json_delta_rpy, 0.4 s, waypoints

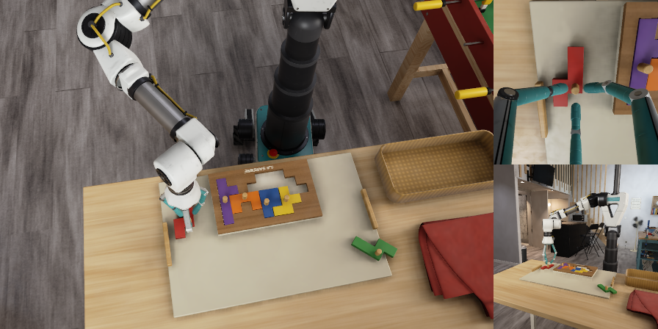R 525 -331 61, 0 0 -100, 34 94 0, 28, tips 0 -20 199, 18 10 199, -18 10 199. Base. Camera 960 -214 1199, -46 3 -89, 1 100 3

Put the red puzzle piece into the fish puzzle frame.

{"arm": {"position": {"x": -0.2, "y": -0.1, "z": -22.9}, "grip": 0.10, "thumb": {"thumb_x": 0.0, "thumb_y": 1.5, "thumb_z": 0.4}, "index": {"index_x": -1.8, "index_y": -0.7, "index_z": -0.1}, "middle": {"middle_x": 1.1, "middle_y": -0.7, "middle_z": -0.1}}, "base": {"forward": 0.0, "left": 0.2, "turn_left": 0.0}}
